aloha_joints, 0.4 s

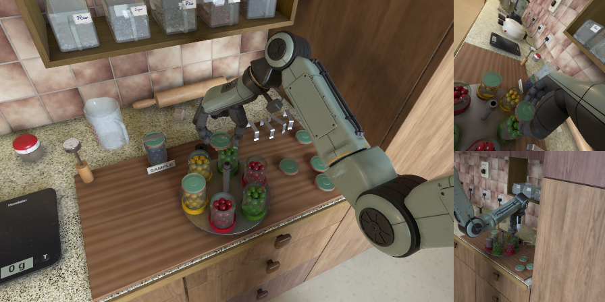R joints 5 18 94 29 -89 -49, 638 62 145, 0 0 -100, 65 76 0, 47, tips 19 22 148, 31 88 150, 8 87 150, -13 51 68. Torso joints 844. Base. Camera 185 336 654, 58 -38 -73, -51 -86 4
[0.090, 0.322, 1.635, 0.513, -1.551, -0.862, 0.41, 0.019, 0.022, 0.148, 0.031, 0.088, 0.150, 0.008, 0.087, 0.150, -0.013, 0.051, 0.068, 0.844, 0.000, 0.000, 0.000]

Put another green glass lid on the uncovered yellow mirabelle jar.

[-0.025, 0.306, 1.622, 0.472, -1.473, -0.781, 0.28, 0.020, 0.034, 0.147, 0.030, 0.081, 0.149, 0.008, 0.082, 0.148, -0.013, 0.051, 0.067, 0.844, 0.000, 0.000, 0.000]
